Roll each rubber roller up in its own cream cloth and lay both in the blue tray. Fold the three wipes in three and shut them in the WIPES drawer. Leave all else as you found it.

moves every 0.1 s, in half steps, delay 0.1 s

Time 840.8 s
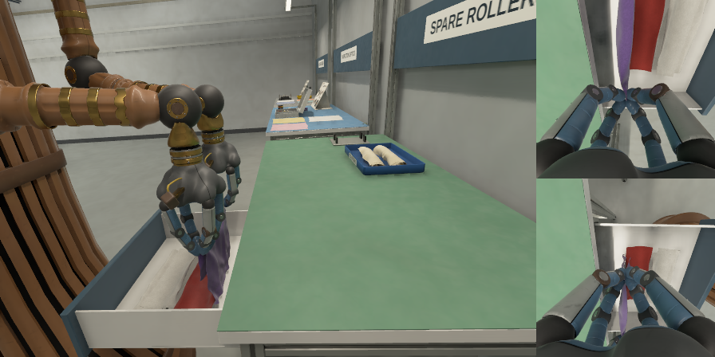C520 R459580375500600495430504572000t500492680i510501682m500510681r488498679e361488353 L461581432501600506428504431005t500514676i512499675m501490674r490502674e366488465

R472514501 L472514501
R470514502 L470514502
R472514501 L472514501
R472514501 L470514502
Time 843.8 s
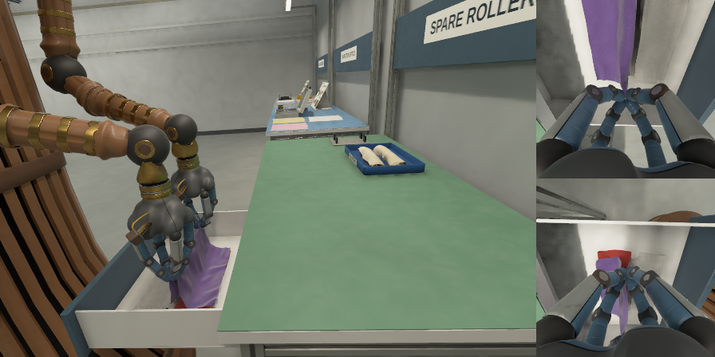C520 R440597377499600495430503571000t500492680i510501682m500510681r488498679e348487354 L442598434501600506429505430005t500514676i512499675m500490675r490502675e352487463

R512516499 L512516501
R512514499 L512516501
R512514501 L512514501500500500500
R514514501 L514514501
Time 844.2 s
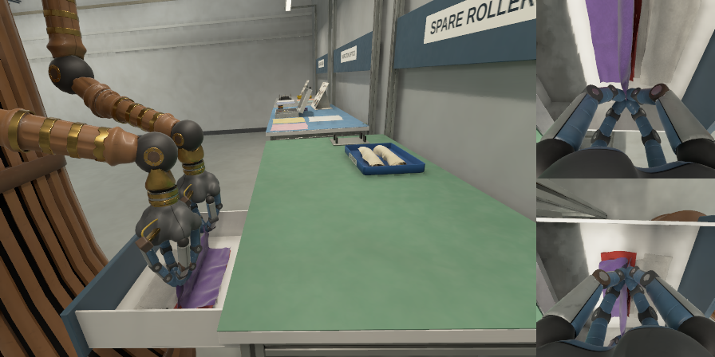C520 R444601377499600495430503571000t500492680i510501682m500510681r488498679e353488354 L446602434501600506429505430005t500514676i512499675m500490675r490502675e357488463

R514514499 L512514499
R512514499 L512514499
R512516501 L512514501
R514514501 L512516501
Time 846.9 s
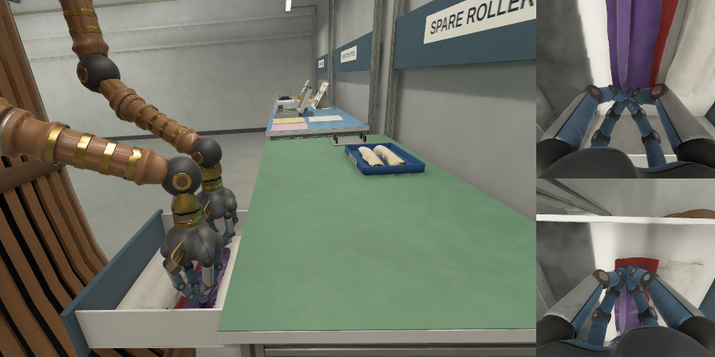C520 R454613377500600495430504571000t500492680i510501682m500510681r488498679e370488353 L456615434500600506428505431005t500514676i512499675m500490675r490502675e375488465

hold
L500500500
R500498500
hold
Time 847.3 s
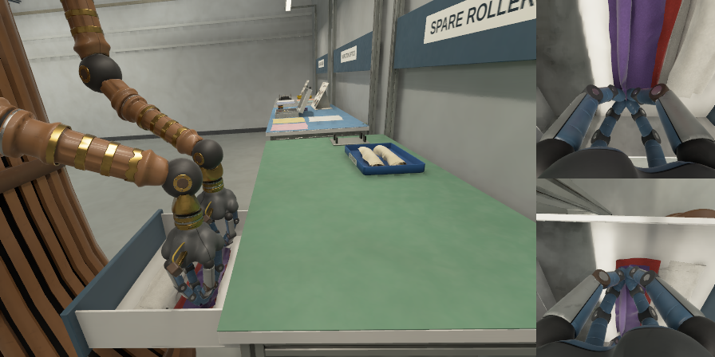C520 R454614377500600495430504571000t500492680i510501682m500510681r488498679e371488353 L457615434500600506428504431005t500514676i512499675m500490675r490502675e376488465

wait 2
Rt500515491i476499485m500478486r520502488 Lt500493496i490501494m500510494r510498494
Rt500502496i490499491m500491492r508502493 Lt500500498i499501498m500500498r500498498
Rt500487498i510499496m500513499r491502498 L500498500t500510502i511501503m500487503r487498503
Rt500480500i516500497m499519499r483502500 Lt500515502i517501504m500481504r481498504
Rt500484501i518500499m499521500r481502501 Lt500514503i517500504m500482504r482499505
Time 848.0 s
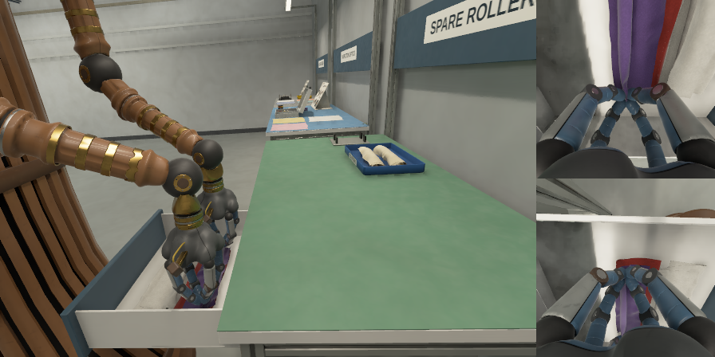C520 R455614377500600495430504571001t500491679i511500681m501511680r487498678e371488353 L457615434500600506428504431007t500515676i513499675m500489674r489501674e377488465

Rt500489500m500513500r487500502 Li510500502
Rm500505500r495500501 L498498500m500496501r496500501
hold
Rt500499500r501500500
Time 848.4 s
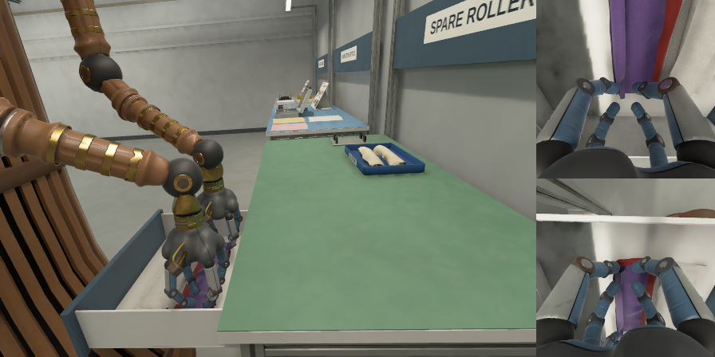C520 R455614377500600495430504571039t500471679i529500679m500530678r470500679e371488353 L457615434500600506428504431040t500530679i530500679m500470678r471500679e377488465

R500498500m500499500
L500498500
R500498500
R500498500 L500498500
L500498500
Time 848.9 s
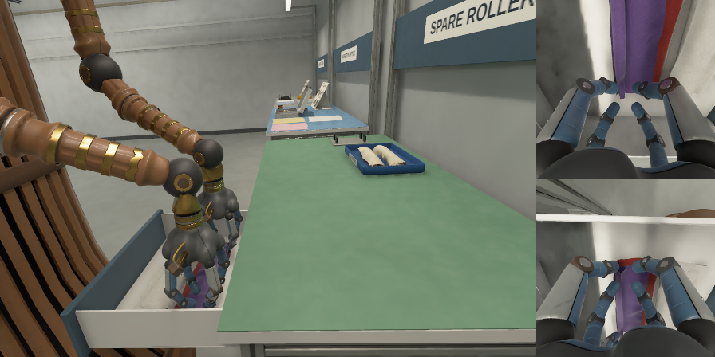C520 R455614377500600495430504571040t500470679i530500679m500530679r470500679e371488353 L457615434500600506428504431040t500530679i530500679m500470679r470500679e377488465

R500498500
L500498500
R500498500
R500498500 L500498500
R500496500 L500496500
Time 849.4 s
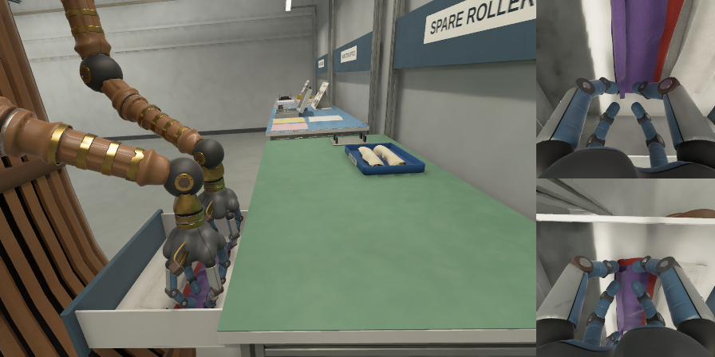C520 R455614377500600495430504571040t500470679i530500679m500530679r470500679e371488353 L457615434500600506428504431040t500530679i530500679m500470679r470500679e377488465

R500492500 L498492500
R500488500t500499500i501500500m500501500r499500500 L498488500i501500500m500499500r499500500
R500484500 L498486500t500501500
R498482500t500498500i502500500m500502500r498500500 L500482500t500502500i502500500m500498500r498500500
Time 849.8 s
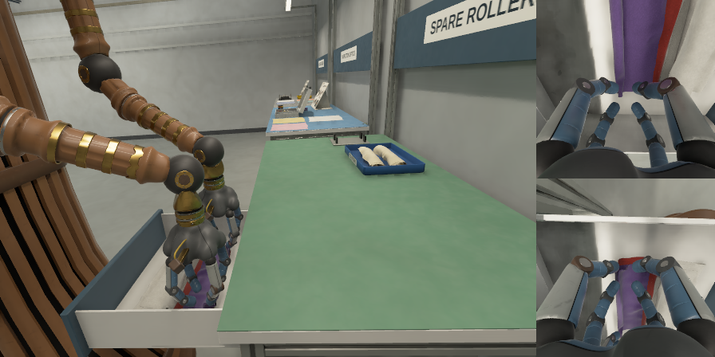C520 R456612377500600495430504571040t500470679i530500679m500530679r470500679e371488353 L457613434500600506428504431041t500530679i530500679m500470679r470500679e376488465

R498476500 L500476500i501500500
R500472500t500498500i502500500m500502500r498500500 L498470500t500502500i502500500m500498500r498500500
R500468500 L498466500
R500470500 L500470502
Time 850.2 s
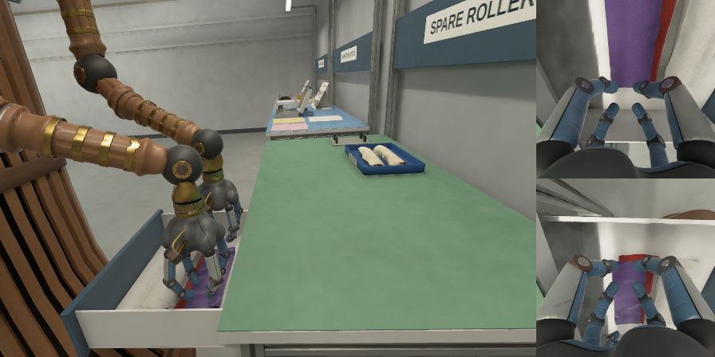C520 R456607377500600495430504571044t500468679i532500679m500532679r468500679e368488353 L458607434500600506428504431045t500532679i532500679m500468679r468500679e373488465

R498482500
L500496500
hold
hold
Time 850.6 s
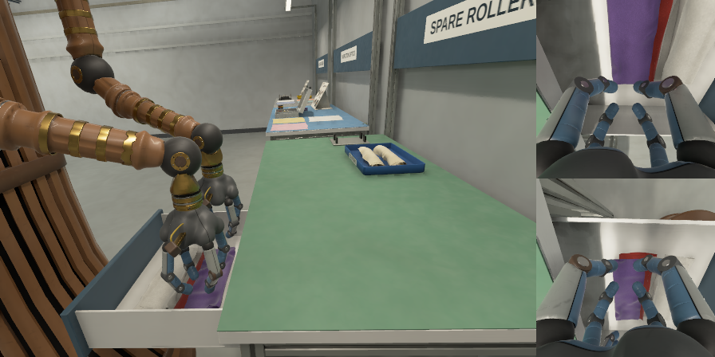C520 R456603377500600495430504571045t500467679i532500679m500532679r468500679e366488353 L458604434500600506428504431046t500533679i533500679m500468679r468500679e371488465

hold
R498490500t500501500i499500500r501500500 L496490500m500499500r499500500
R498478500t500502500i498500500m500498500r502500500 L496480500t500501500i501500500m500498500r498500500
R496468500t500503499i496500498m500496498r505500498 L494474500
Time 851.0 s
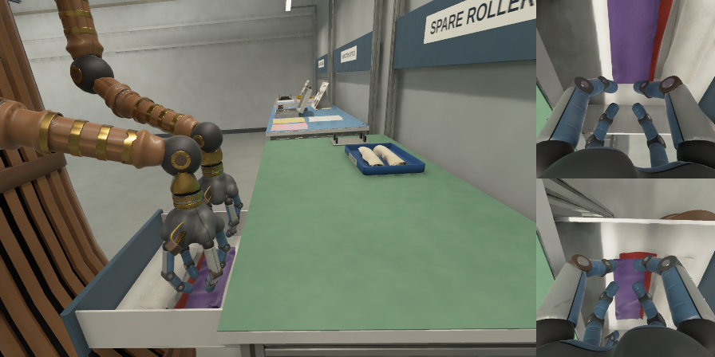C520 R456602377500600495430504571045t500468679i532500679m500532679r468500679e365488353 L458603434500600506428504431046t500533679i533500679m500467679r467500679e370488465

R496464500t500502500i498500500m500499500r502500500 L494468500t500502500i503500500m500498500r498500500
R494458498i498500499m500498499r502500499 L492460502t500502500i502500500m500498500r498500500
R492456498t500504499i493500498m500494498r507500498 L494456502t500502500i503500500m500498500r498500500
R492456498t500504501i497500501m500497501r503500501 L492452502t500502500m500498500r498500500
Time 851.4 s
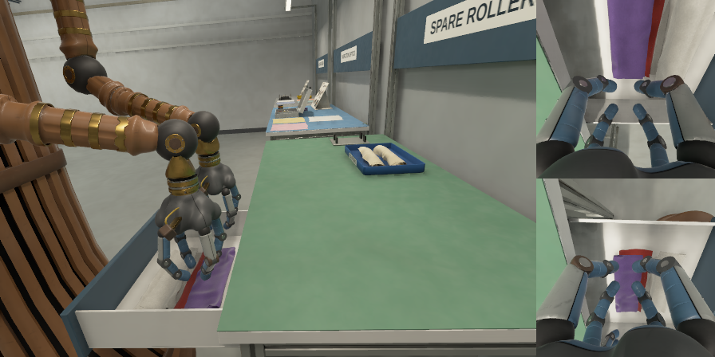C520 R455594376500600495430504571040t500470679i529500678m500530678r471500678e361488353 L457595434501600506428504431051t500535679i535500679m500465679r465500679e366488464

R490460499t500504500i498500501r503500501 L490452505t500502500i502500500m500498500r498500500
R486464497502502496500t500503501i499500502m500499502r501500502 L490450509500500498500t500503500i503500500m500497500r497500500
R484466495503502488500t500504500i496500500m500496500r504500500 L489448517500502494500
R475470489505500484500i496500500m500495500e429492512 L488446531500502492500t500504500i504500500m500496500r496500500
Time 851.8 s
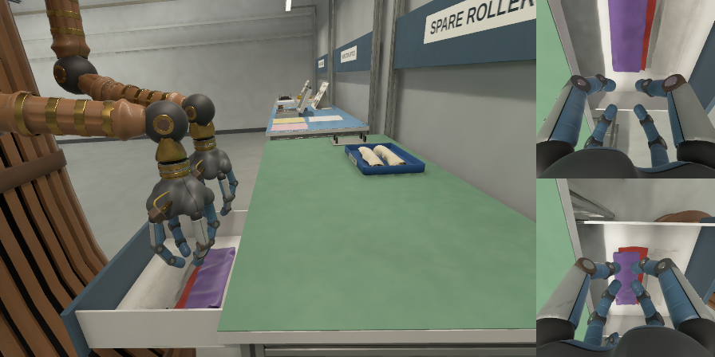C520 R453585376503600496431505572032t500475679i526500679m500527679r475500679e355488353 L455585435502600505428505431056t500538679i538500679m500462679r462500679e359488464

R469472486507500480500t500503499i495500498m500495498r506500498 L488446541498502492500t500502500i502500500m500498500
R463474484509502480500t500502500i498500500m500498500r502500500 L488448547498502492500t500505500i505500500m500495500r495500500
R461478482507502480500t500502500i498500500m500498500r501500500 L489454551500500492500t500502500i502500500m500497500r498500500
R463486480507500478500t500503498i496500498m500496498r504500498 L489462551500500492500t500505500i505500500m500495500r495500500
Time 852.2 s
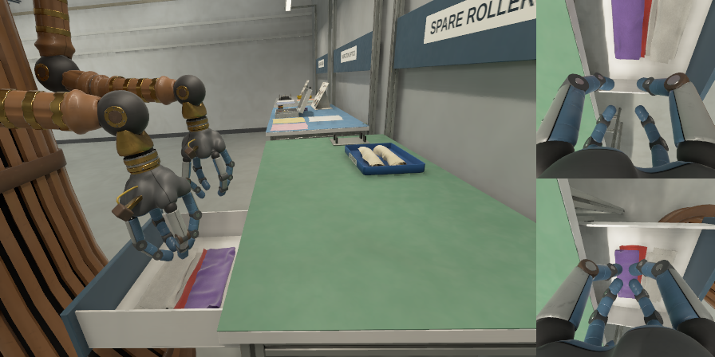C520 R448580373515599501432510573024t500478678i522500678m500522678r479500678e337485355 L453574443508600503427508432062t500541679i541500679m500459679r459500679e348486462

R463494482509500478500t500502500i499500500m500499500r501500500 L490470549498502492500t500502500i502500500m500498500r498500500
R461500486509502476500t500503501i497500501m500496501r503500501 L490474547498502492500t500505500i505500500m500495500r495500500
R459500486509502474500t500502501m500498501r502500501 L490476545500500492500t500502500i502500500m500498500r498500500
R455502486509500474500t500503500i496500500m500496500r503500500 L490476545499500490500t500505500i506500500m500494500r495500500
